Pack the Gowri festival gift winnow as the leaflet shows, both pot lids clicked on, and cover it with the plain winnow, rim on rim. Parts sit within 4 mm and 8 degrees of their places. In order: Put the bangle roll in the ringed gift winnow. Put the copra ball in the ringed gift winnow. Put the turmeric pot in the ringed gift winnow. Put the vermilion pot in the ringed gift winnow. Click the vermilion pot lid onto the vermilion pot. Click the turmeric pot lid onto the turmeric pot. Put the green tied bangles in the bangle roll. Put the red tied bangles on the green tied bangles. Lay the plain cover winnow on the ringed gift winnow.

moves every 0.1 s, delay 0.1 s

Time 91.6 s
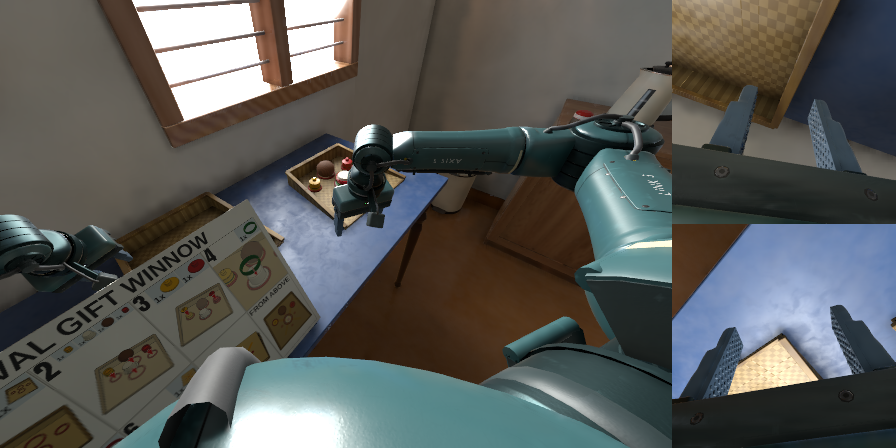C545 R513605349494598516407500463076e589543324 L384612325479586547433522429041e371537234

L499509500
hold
hold
hold
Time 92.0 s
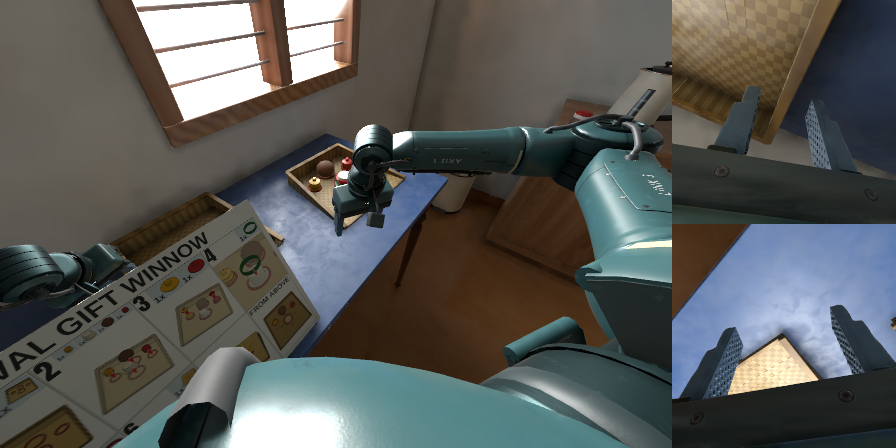C545 R513605349494598516407500463076e589543324 L383619324480584551433526431040e371540233

hold
L499499500
hold
hold
L499500500
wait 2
L498510502501501500500
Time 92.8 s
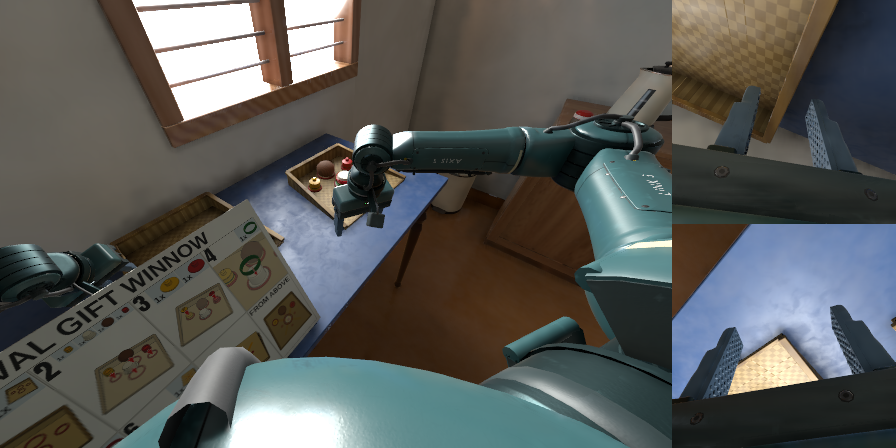C545 R513605349494598516407500463076e589543324 L383619324480584551433526431040e371540233

L496520505501501500497
L495524508500501500500e504507513
L495521511
L496516510
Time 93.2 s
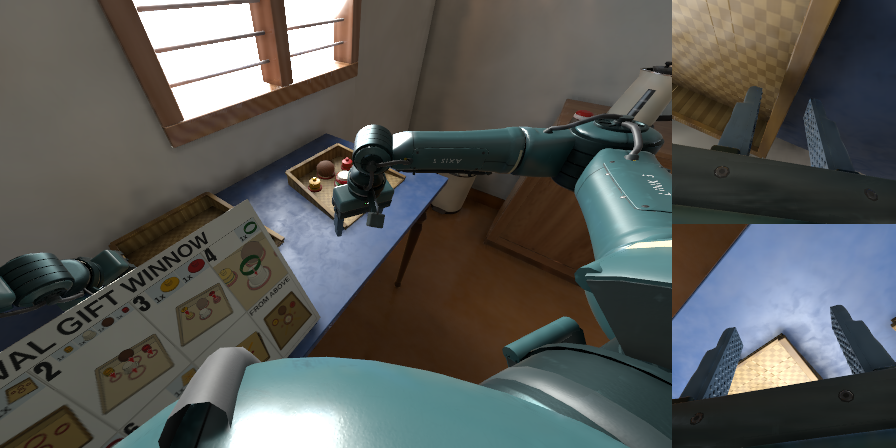C545 R513605349494598516407500463076e589543324 L381626327480584551432526432037e372543236

L498512507
L499506504
hold
hold
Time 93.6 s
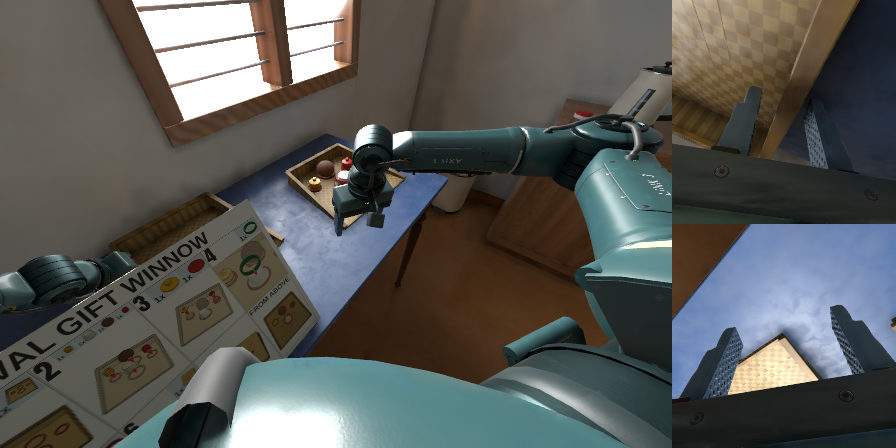C545 R513605349494598516407500463076e589543324 L380631330480584551432526432037e373545240

L500499500500500500463
hold
hold
hold
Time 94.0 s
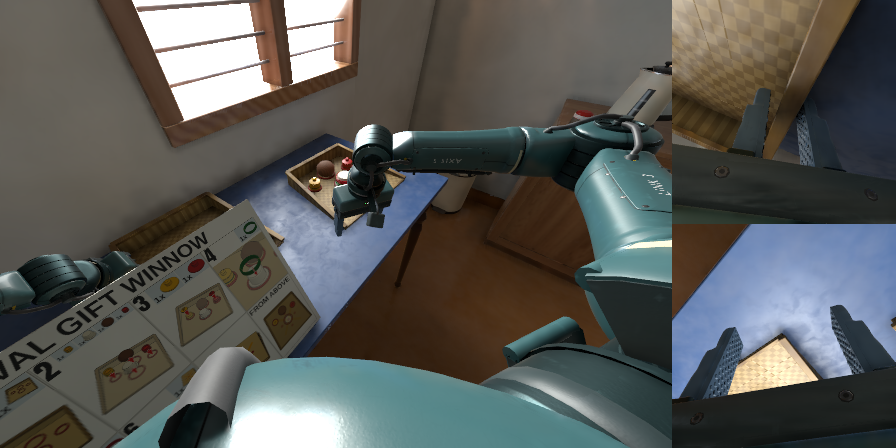C545 R513605349494598516407500463076e589543324 L380630330480584551432526432019e373545240

L500500500
hold
R500496500500501500500 L499498500
R500478500499507500500 L500486503497500502500
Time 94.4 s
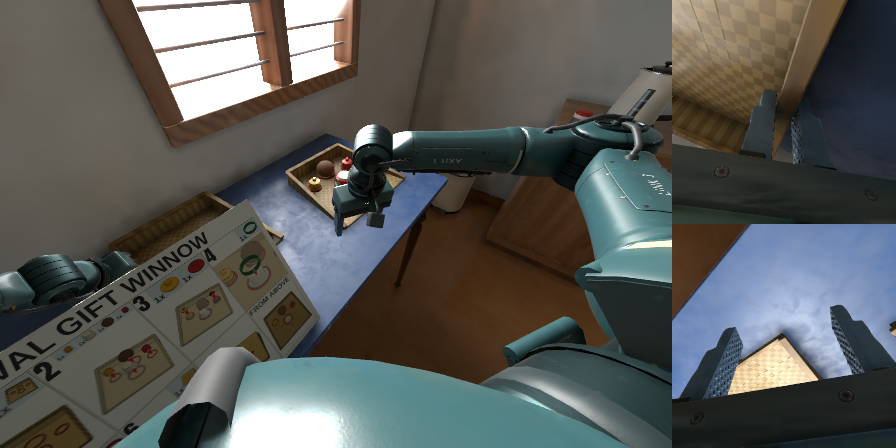C545 R513605349494598516407500463076e589543324 L380630330481584551431526432015e373545240

R500458499498513499500 L502472506494500505500
R499448498497516499500 L504461509492500507500
R498447499497516499500 L505455510491501508500
R497447499497516500500 L505450512491501508500
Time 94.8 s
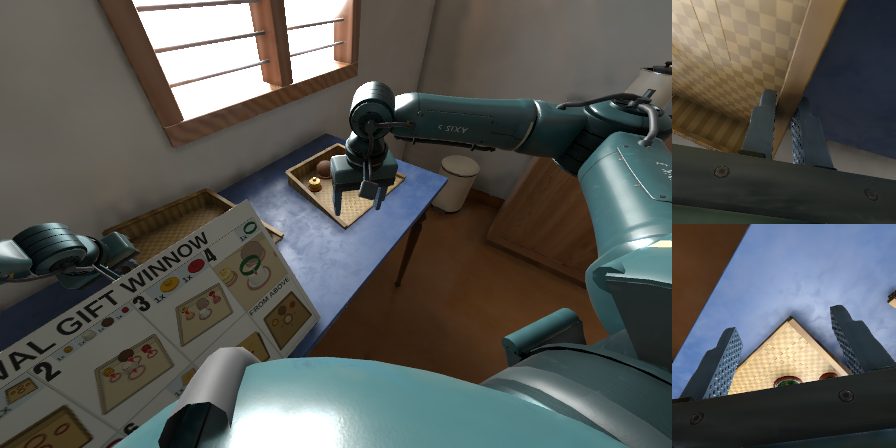C545 R512588349497599514402500481076e587538325 L381618332473587542430512430015e375539244

R496448499497517500503 L506448513491500508500e513472521
R495448499497517500500 L507447513490500509500e517469523
R494448499497516500500e485472502 L507446513490500510500
R493448499497516500500e483463499 L507445513490500510500
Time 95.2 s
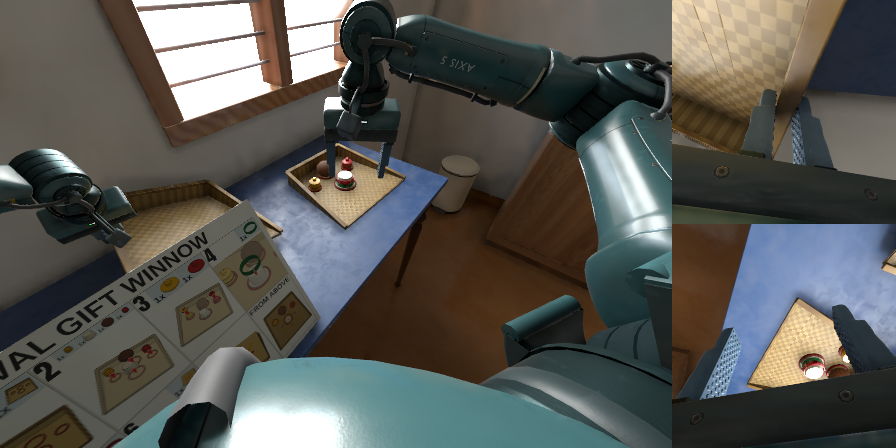C545 R510562349501599510400500509079e580526327 L384594338460588525429487431015e383524255

R491448499497516500500e483455494 L508444512491500510500
R490448499497516500500e482452490 L509444510491500510500
R489449499498516501500e481452486 L509444508491501510500
R488449499498517501500e479453483 L508443506491502511500
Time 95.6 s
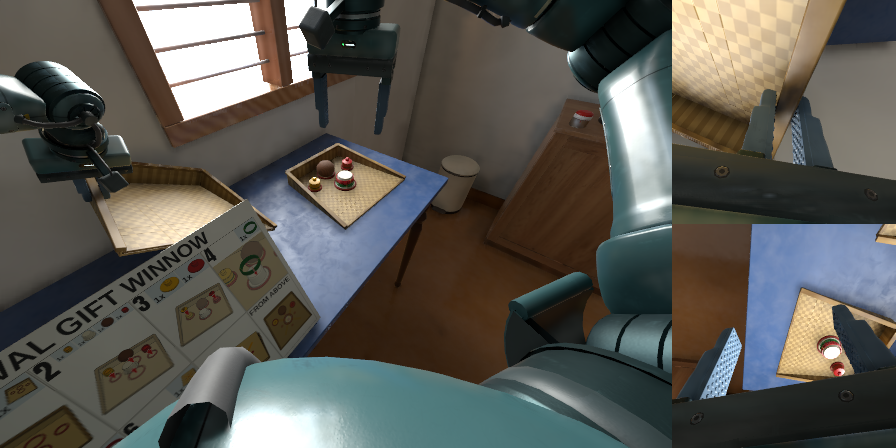C545 R507543349502600506405500530079e575511324 L387573342448584513432468434015e391516263

R487449500498517501500e475456481 L506444505491503511500
R485449500498516501500e472461480 L504448506490505512500
R484451500498516501500e468465479 L504454507490507513500
R483451500498516502500e463470479 L503460508491508514500
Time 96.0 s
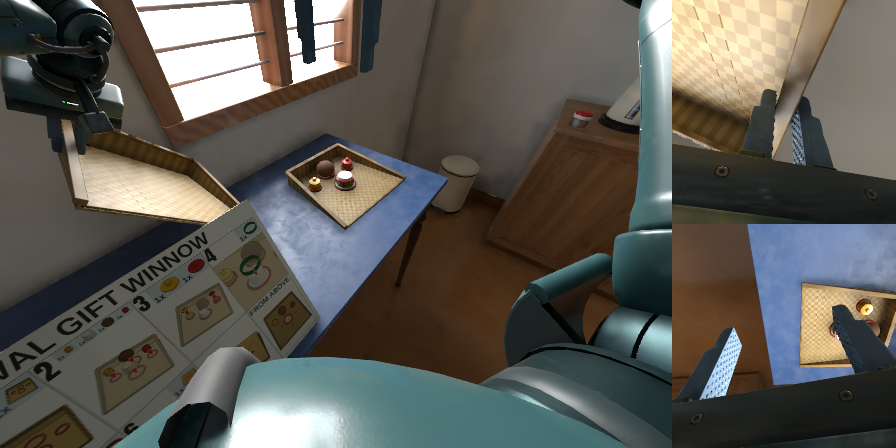C545 R501521349502600502415500553079e565492317 L389550344435576503436447445015e404506269

R484454500498519502500e462480483 L503465509491509514500
R490471500499531501500e474489489 L503470510492511514500
R497490501499544500500e489493493 L505474512493512513500
R501500501500551499500 L507478512494512513500
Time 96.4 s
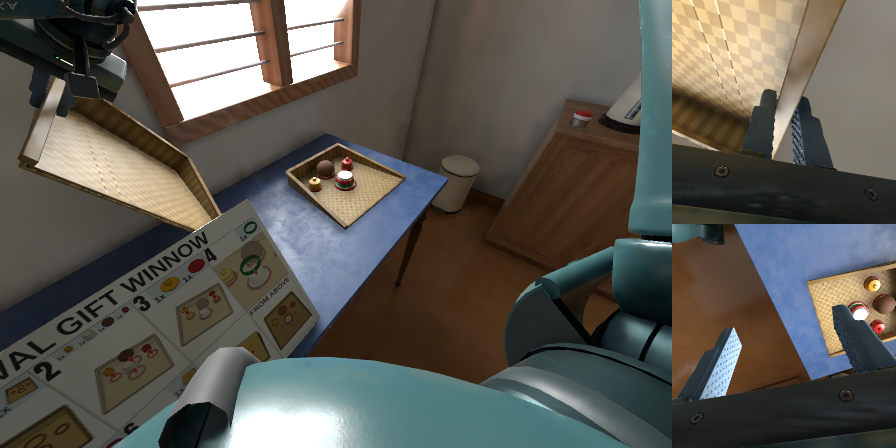C545 R496505349500600500442500581079e550483309 L390536348421561504442427463015e414502273

R500501500500553499500 L509481511494512513500
R499501500500553499500 L510483509495513513500
R500500500500553500500 L512485507496514513500
R500500500500553500500 L515487505497514512500
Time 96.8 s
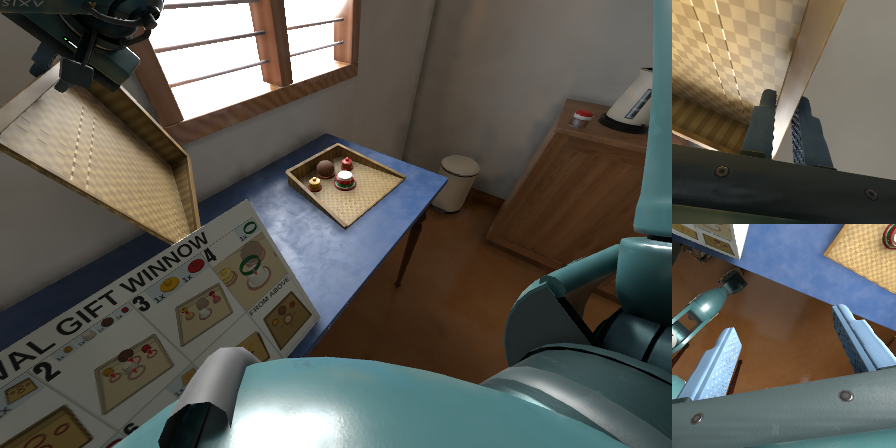C545 R496506350500600500515500599079e549481307 L394528353412545515452414481015e419498274

R501500500500553499500 L517489503497514512500
R500500500499552499500 L519491501497515512500
R499500500500552500500 L521492498498515512500
R500500500500553500500e497493491 L523493495499515511500
